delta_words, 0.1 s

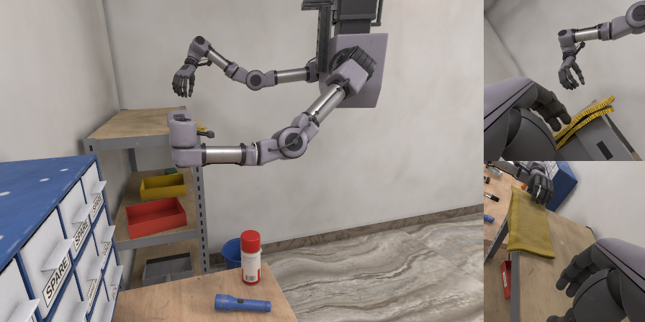R -260 91 1295, -8 100 -2, -34 -5 -94, 32, tips 15 23 125, 23 70 125, 5 71 125, -13 70 122, -33 71 109. L -204 194 927, -20 64 74, 16 77 -62, 47, tips 15 -15 124, 23 -78 125, 5 -78 125, -14 -78 122, -35 -78 109. Base. Camera 1492, -1 31 95, 100 2 0

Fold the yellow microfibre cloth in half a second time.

R open 1t500500500i500500500r500500500l500500500 L left 2 away 8 tipaway 0 close 2t500498500i500500500m500501500r500502500l500501500 B500500500
